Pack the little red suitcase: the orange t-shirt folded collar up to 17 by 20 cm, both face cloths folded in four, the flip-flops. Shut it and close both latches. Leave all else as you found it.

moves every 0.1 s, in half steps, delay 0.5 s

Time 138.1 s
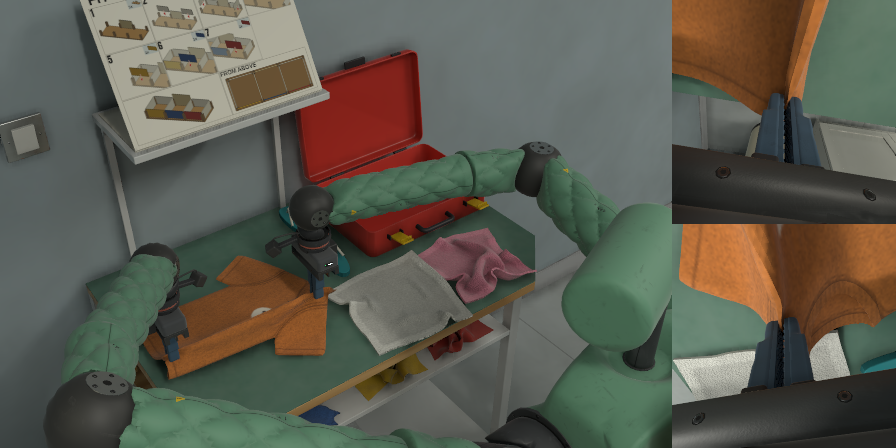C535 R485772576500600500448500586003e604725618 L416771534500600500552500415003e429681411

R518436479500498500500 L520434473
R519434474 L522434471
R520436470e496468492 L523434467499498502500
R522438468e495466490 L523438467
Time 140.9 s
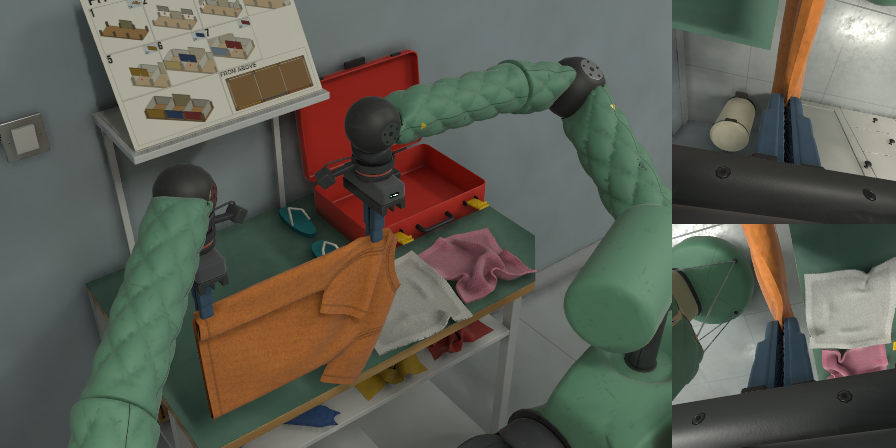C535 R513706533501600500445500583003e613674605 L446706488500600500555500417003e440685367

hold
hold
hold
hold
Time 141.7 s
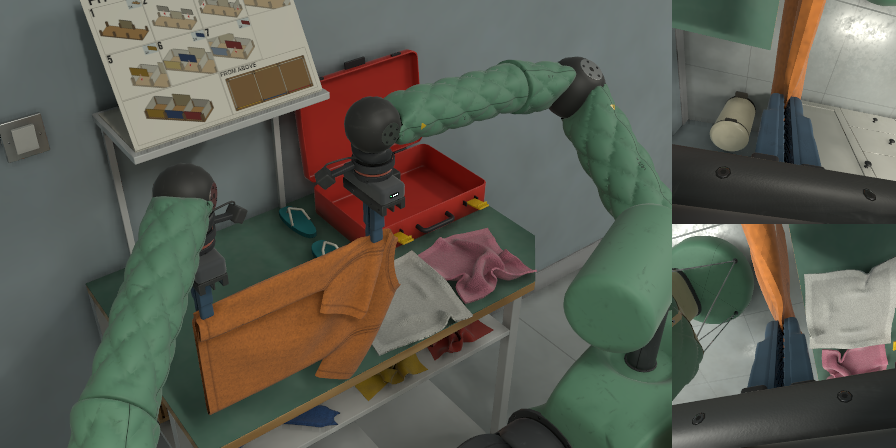C535 R513706533500600500445500583003e613674605 L446706488500600500555500417003e440685367

hold
hold
hold
hold
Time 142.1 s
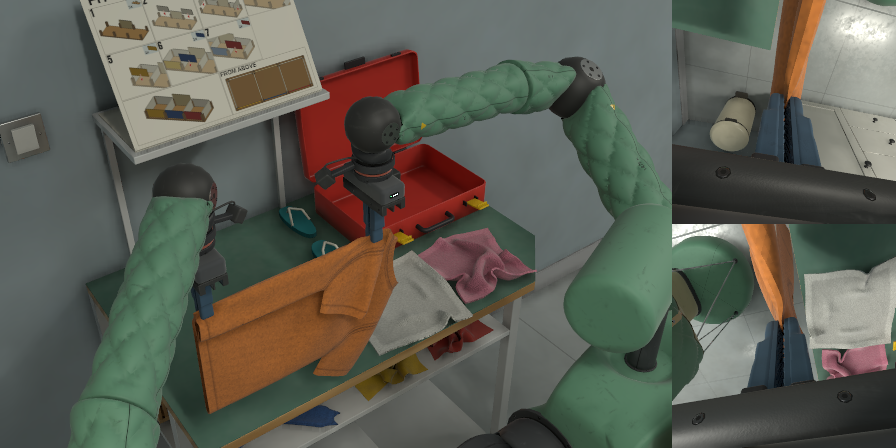C535 R513706533500600500445500583003e613674605 L446706488500600500555500417003e440685367

hold
hold
hold
hold
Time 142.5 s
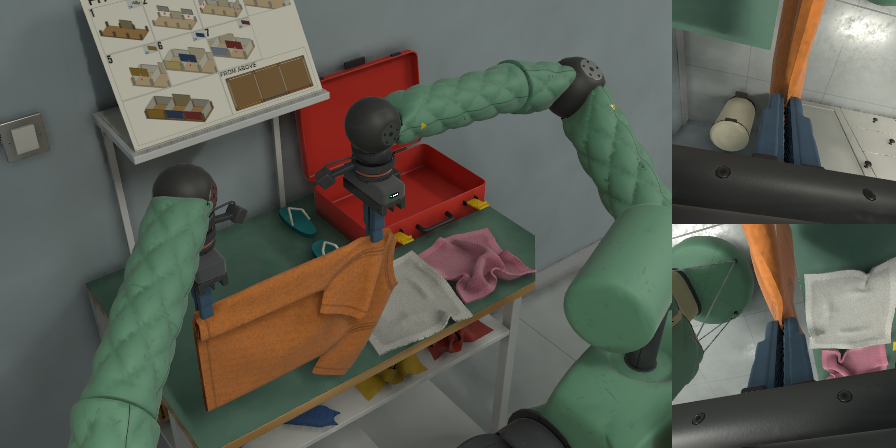C535 R513706533500600500445500583003e613674605 L446706488500600500555500417003e440685367

hold
hold
hold
hold
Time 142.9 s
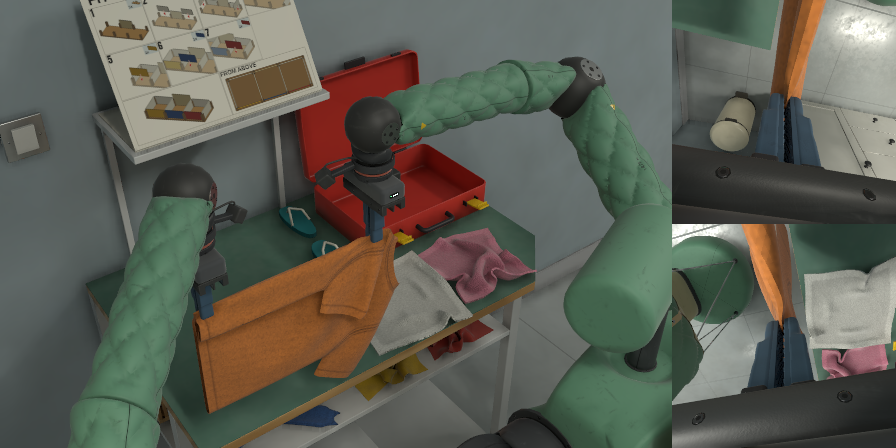C535 R513706533500600500445500583003e613674605 L446706488500600500555500417003e440685367

hold
hold
hold
R501516498 L500514497
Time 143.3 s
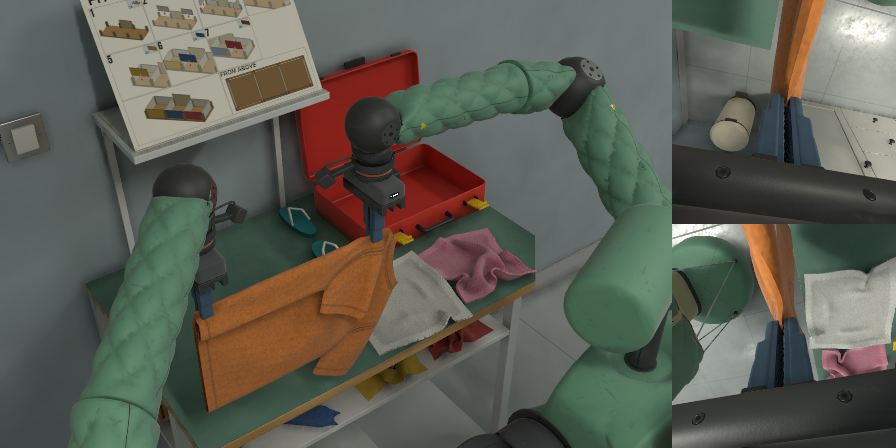C535 R513706533500600500445500583003e613674605 L446706488500600500555500417003e440685367

R500536497 L498534496
R495558496 L495556496
R494568495 L494568495
R494562498e484532510 L494564498
R497550500e488526508 L496550499
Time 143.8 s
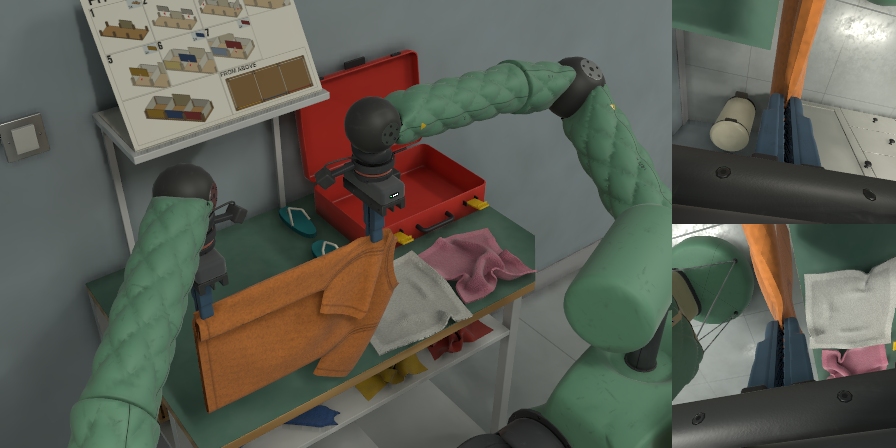C535 R513706533500600500445500583003e613675605 L446706488500600500555500417003e440686366

R495528506 L496528505
R493514515 L493510515
R483504530 L483502533
R473502548 L473500548
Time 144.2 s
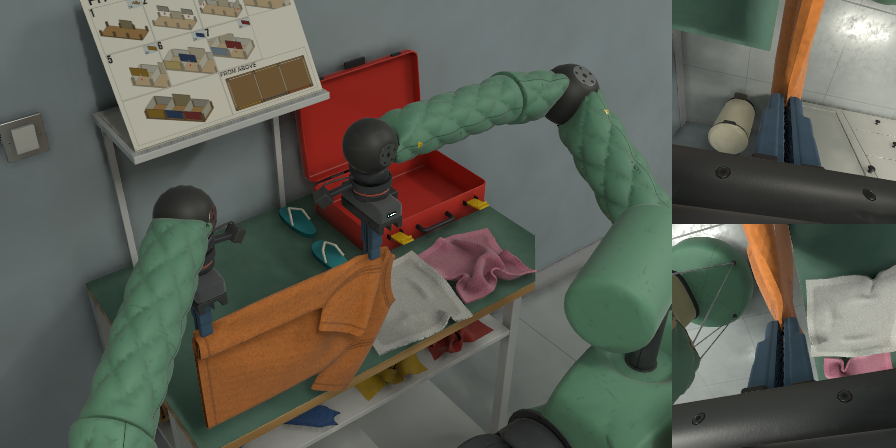C535 R511717532500600500445500583003e611679607 L444717487500600500555500417003e438692365

R462500560 L464500558e496448554
R460500566 L458500564
R458500564 L457502566
R461502561 L461500561
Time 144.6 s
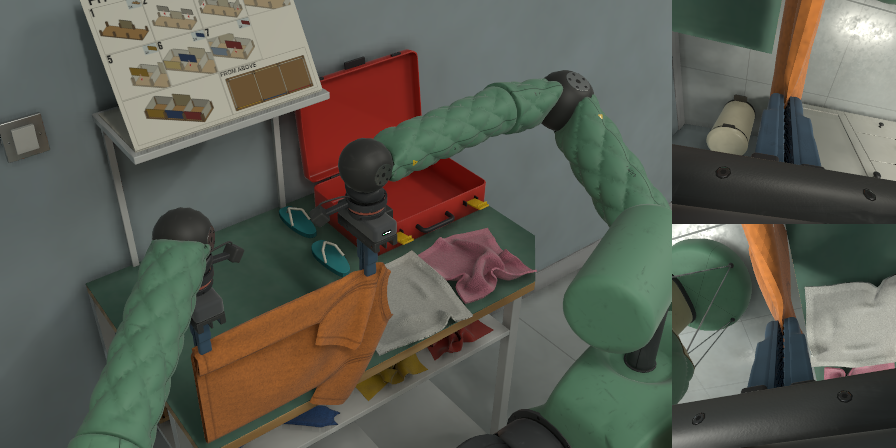C535 R509725534501600500445500583003e610683608 L442725489500600500555500417003e437695365

R465504557 L465502557
R468508554e484514500 L468506554
R470512551e486516501 L470514551
R469516549 L469518549
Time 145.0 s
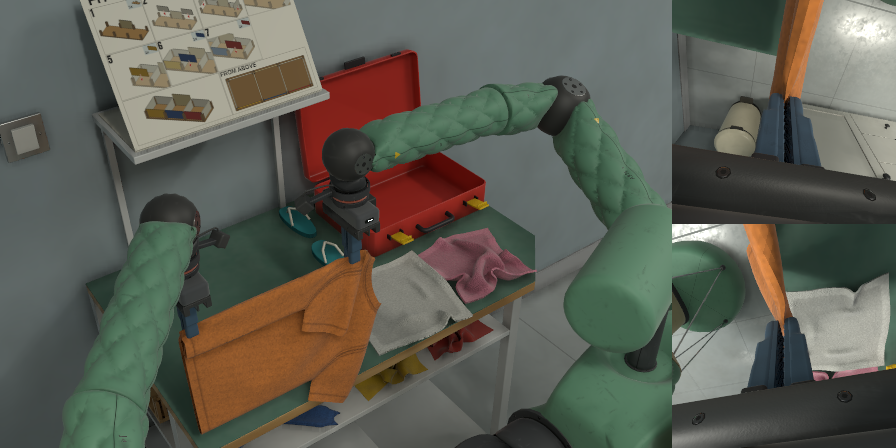C535 R502726545501600500445501583003e609686610 L435726500500600500555500417003e437685375

R470522548 L470520548
R470526548 L470522548
R471526549 L470526548
R473526548 L471528546
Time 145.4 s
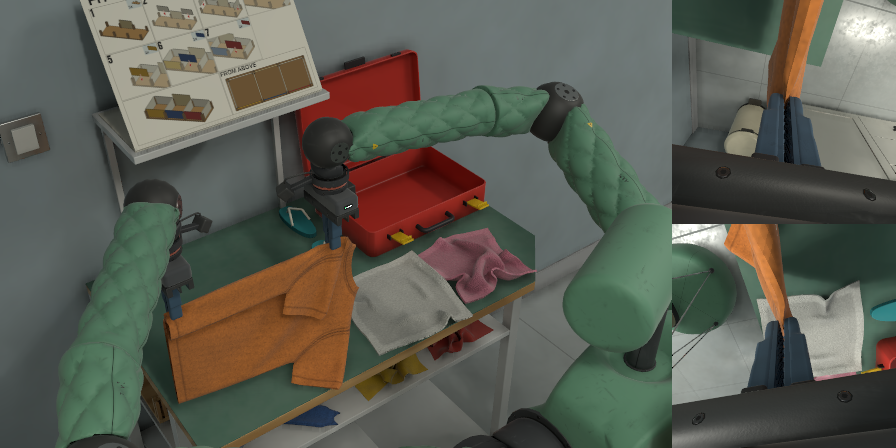C535 R494728557501600500445501583003e607689610 L427727513500600500555500417003e436676386

R474528543 L474528543
R474532540 L475530542
R474536540 L475534539
R476538540 L476536540
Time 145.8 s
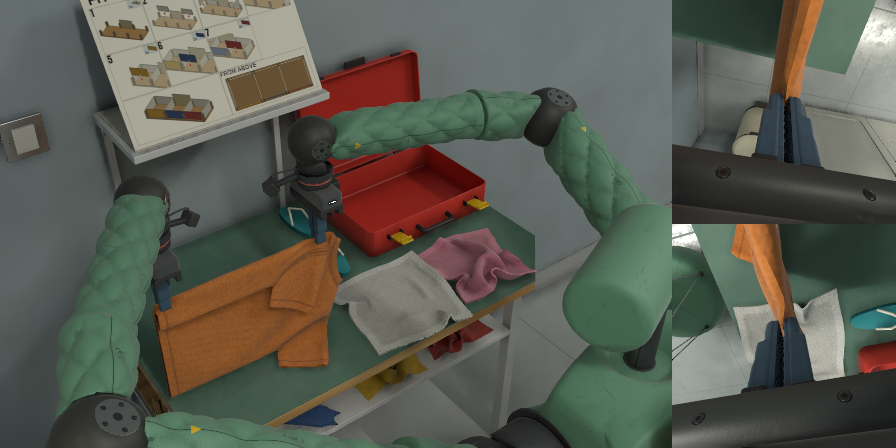C535 R487732568501600500445501583003e604693611 L419732523500600500555500417003e435672397

R478540539 L478538539
R478542539 L478540539
R479544537 L477544536
R477544536 L477544536
